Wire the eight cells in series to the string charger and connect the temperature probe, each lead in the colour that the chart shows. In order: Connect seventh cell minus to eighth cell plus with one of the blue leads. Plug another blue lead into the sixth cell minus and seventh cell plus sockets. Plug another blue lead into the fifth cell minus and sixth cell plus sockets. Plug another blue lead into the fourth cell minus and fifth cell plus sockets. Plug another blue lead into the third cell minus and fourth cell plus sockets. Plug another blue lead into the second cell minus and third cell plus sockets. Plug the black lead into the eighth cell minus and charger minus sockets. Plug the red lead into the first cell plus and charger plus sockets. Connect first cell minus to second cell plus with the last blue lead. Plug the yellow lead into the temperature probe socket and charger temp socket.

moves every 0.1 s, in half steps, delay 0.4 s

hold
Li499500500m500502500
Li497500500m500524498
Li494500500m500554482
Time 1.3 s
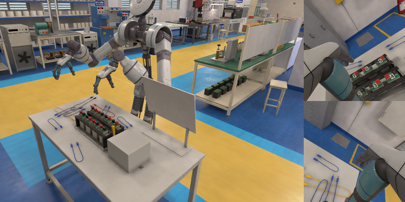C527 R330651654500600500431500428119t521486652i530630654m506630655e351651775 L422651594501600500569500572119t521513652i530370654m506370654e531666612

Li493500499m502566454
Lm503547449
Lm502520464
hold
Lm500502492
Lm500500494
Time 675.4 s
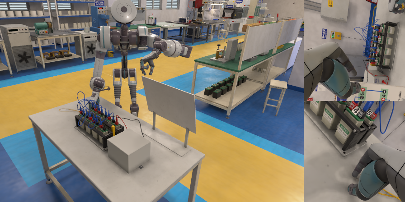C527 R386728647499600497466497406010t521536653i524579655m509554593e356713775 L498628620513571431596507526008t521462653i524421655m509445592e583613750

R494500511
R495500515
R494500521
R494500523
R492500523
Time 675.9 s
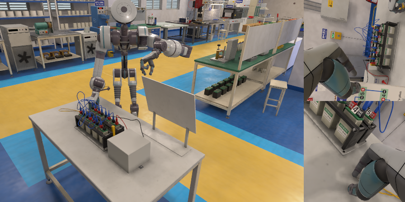C527 R385728648499600497466497406010t521536653i524579655m509554593e355713776 L498628620513571431596508526008t521462653i524421655m509445592e583613750

R492502523
R492500523
R494500523
R494500523
R496502524
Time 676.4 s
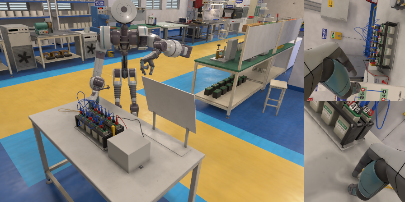C527 R383728653499600497466497406010t521536653i524579655m509554593e354714781 L498628620513571431596508526008t521462653i524421655m509445592e583613750

R496500524
R498498524
R499492520
R500480510
R498468502
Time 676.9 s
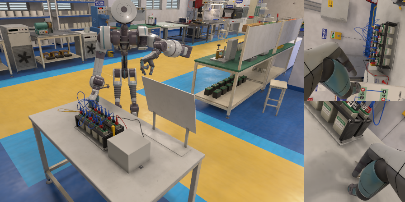C527 R382728659499600497466497406009t521537653i524579655m509554593e352714787 L498628620513571431596508526008t521462653i524421655m509445592e583613750

R486468489e486494475
R471474481
R456482470
R447488467
R445490465
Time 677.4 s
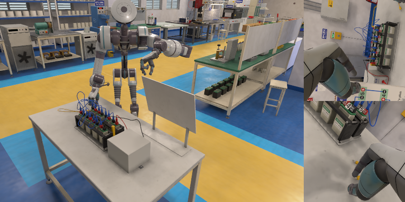C527 R381723663499600497466496406009t521537653i524579655m509554593e351714789 L498628620513571431596508526008t521462653i524421655m509445592e583613750

R445490465
R445490465
R445492467
R454492472
R469494481
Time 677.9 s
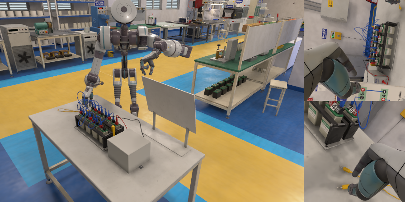C527 R369719654499600497466497406009t521537653i524579655m509554593e345712782 L498628620513571431596507526008t521462653i524421655m509445592e583613750

R484496489
hold
hold
hold
R509504497500498500500
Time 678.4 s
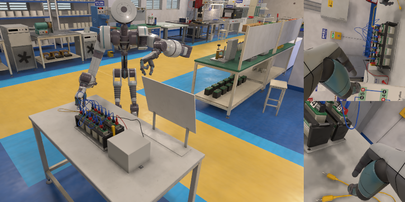C527 R358717647499600497466497406009t521537653i524579655m509554593e340709776 L498628620513571431596507526008t521462653i524421655m509445592e583613750

R520510491500496500500
R537516486500494500500
R548522482500492500500
R548526482500492500500
R537526484500494500500
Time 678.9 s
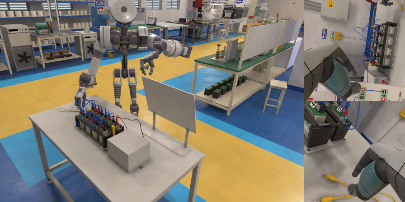C527 R358717647499600497466497406009t521537653i524579655m509554593e340709776 L498628620513571431596507526008t521462653i524421655m509445592e583613750

R524526490
R511524496
R504522499
R502520500
R500516500
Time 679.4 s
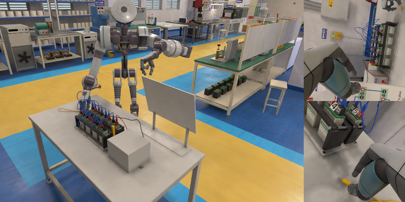C527 R369724643499600498472497404009t521537653i524579655m509554593e344710773 L498628620513571431596507526008t521462653i524421655m509445592e583613750

R500510500
R500508500
hold
Rt501500501
hold
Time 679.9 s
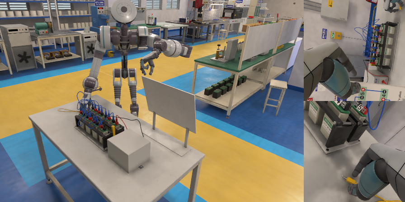C527 R370728642499600497472497404010t521536653i524579655m509554593e346710774 L498628620513571431596508526008t521462653i524421655m509445592e583613750

Ri500499500
Rt500504500i500496500
Rt500505500
Rt500506500i500496500
Rt501506499i501496500
Rt501507499i501496500
Rt501507499i501496500
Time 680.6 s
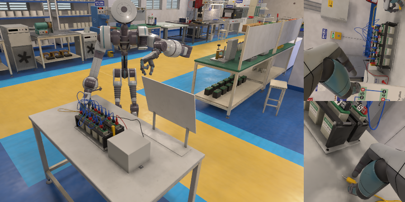C527 R370728642499600498472497404007t521538654i524577655m509554593e346710774 L498628620513571431596508526008t521462653i524421655m509445592e583613750

Ri500496500
Rt501503499i500498499
Rt501507498i501494498m500500497
Rt502512496i502490496m500499496
Rt502514496i502489496m500499496
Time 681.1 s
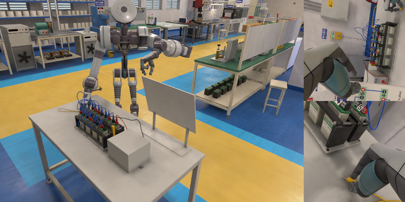C527 R370728642500600498472498404001t521542654i525572655m509554593e346710774 L498628620513571431596508526008t521462653i524421655m509445592e583613750

Rm500500496
Rm500500496
Rm500500496
Rm500500496
hold
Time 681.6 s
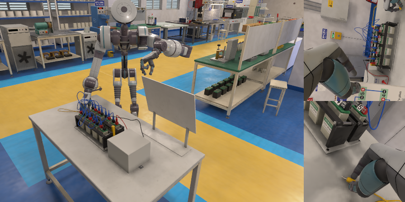C527 R370728642499600497472497404000t521543653i525570654m509553589e346710774 L498628620513571431596508526008t521462653i524421655m509445592e583613750

Rm500500496 L498502500t500504500i499497500
R500504500 L491504503500502500500t501507500i499495500
R500498500 L482508509500506500500i499495500
R500486500m500501498e490496496 L465514518500512500500
R500470500 L451520526498516500500
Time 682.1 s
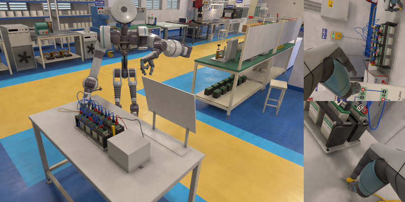C527 R370728642499600497472497404000t521543653i525570654m509554583e346710774 L498628620513571431596508526008t521462653i524421655m509445592e583613750

R500446502498498500500 L442524533496518499500
R499428506498496500500m500501499 L439526537496520499500
R500406510494490499500 L437524536498520500500
R500398512490484498500 L437526536498520500500
R500394514485476495500 L437526536498520500500
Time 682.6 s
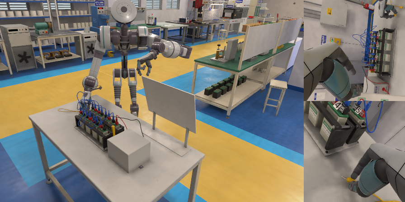C527 R370724642499600497472497404000t521544653i525571654m509555579e345710773 L489632624507571430598507517018t522468653i523416655m509445592e582614750

R498392514481470495500 L437526536498520500500e491512490
R498392514481466495500 L435526536498520500500e490510488
R498394514479466494500 L437526536498520500500
R498394514479466492500 L438526534498520500500
R500396514479466492500 L438526534498520500500
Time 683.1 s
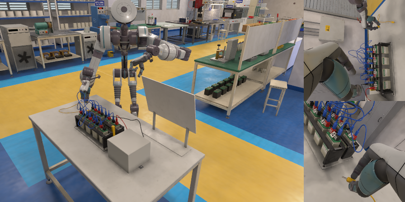C527 R370701644501599489483489402000t521544653i525571654m509555579e339707770 L474637633496569427600507501018t522468653i523416655m509445592e581619749

R498394512479466492500 L438524534498520500500
R498396512479466492500 L438526534498520500500
R498394514477466492500 L437526536498520500500
R498394514477466492500 L437526536498520500500e479516480
R496394512479466492500e466470474 L438526534498520500500e477514480
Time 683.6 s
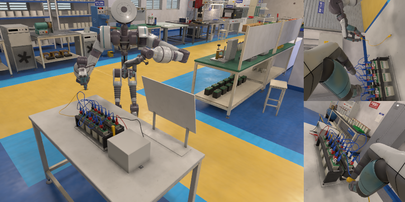C527 R370673647512595472512471405000t521544653i525571654m509555579e325701768 L457644642484567428598506483018t522468653i523416655m509445592e577623745

R496394510479466492500e471468467 L438524534498520500500
R496396510479466492500e476468464 L438526534498520500500
R496396510477466494500e478466460 L438526534498520500500
R496394510477466492500e483466453 L438526534496520499500
R496394510479466492500e486464447 L438524534496520499500
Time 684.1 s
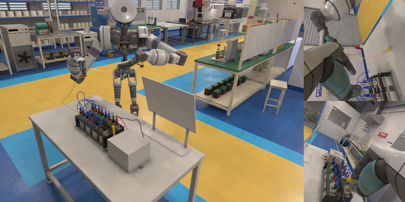C527 R371643651528587459538450422000t521544653i525571654m509555579e314692764 L438651653470565431593505464018t522468653i523416655m509445592e572628740

R496394510479466492500e493462442 L438526534498520500500
R496394510479466492500e498458437 L436524534498520500500
R496396510479464492500e501458433 L438526534498520500500
R496396512477466494500e505456432 L438526534498520500500
R499396518477466494500e509454433 L438524532498520500500
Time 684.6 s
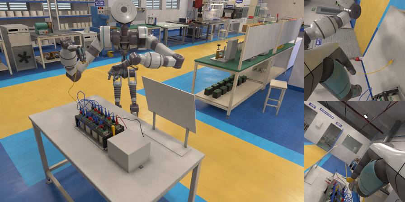C527 R371615653546576454555435448000t521544653i525571654m509555579e309683752 L421657662458564435585503448018t522468653i523416655m509445592e564634734

R500398526479466492500e511454433 L438524532498520500500
R501402531479466492500e515452434 L439526524498518500500
R501404531479466494500e517450432 L440524510498514500500
R501406531479468494500 L443520487498508500500
R501414529481470495500 L450522473500504500500
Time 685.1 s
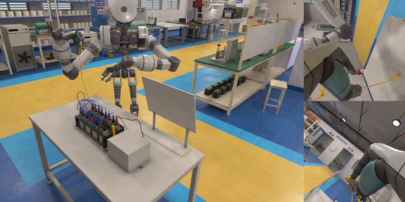C527 R371590656561565455563425477000t521544653i525571654m509555579e309672735 L405663670449563441576501435018t522468653i523416655m509445592e553639728

R501434520487478496500 L464516472
R502458512492486497500 L479510480
R501482508496492497500 L491504490
R501494504
hold
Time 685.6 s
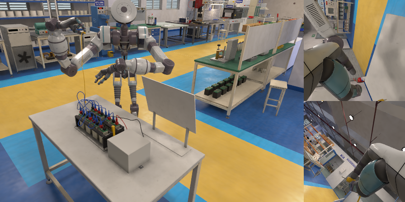C527 R372562666577553465560421513000t521544653i525571654m509555579e313658719 L389670670443562447568500427018t522468653i523416655m509445592e540644721

hold
hold
hold
hold
Rt503513496
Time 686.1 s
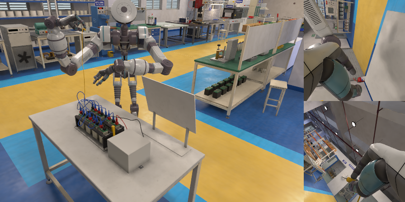C527 R372559667579552468559421517000t521544653i525571654m509555579e314654715 L387671668443562447568500427018t522468653i523416655m509445592e537645719

hold
hold
hold
hold
hold
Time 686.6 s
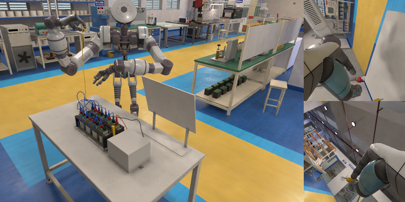C527 R372559667579552468559421517000t521544653i525571654m509555579e314654715 L387671668443562447568500427018t522468653i523416655m509445592e537645719

hold
hold
hold
hold
hold
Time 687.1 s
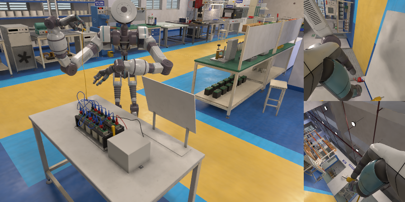C527 R372559667579552468559421517000t522544653i525571654m509555579e314654715 L387671668443562447568500427018t522468653i523416655m509445592e537645719

hold
hold
hold
hold
hold
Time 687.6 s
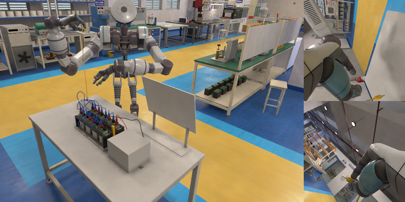C527 R372559667579552468559421517000t522544653i525571654m509555579e314654715 L387671668443562447568500427018t522468653i523416655m509445592e537645719

hold
hold
hold
hold
hold
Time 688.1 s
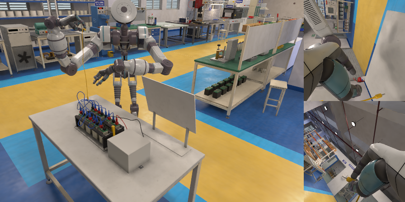C527 R372559667579552468559421517000t522544653i525571654m509555579e314654715 L387671668443562447568500427018t522468653i523416655m509445592e537645719

hold
hold
hold
hold
hold
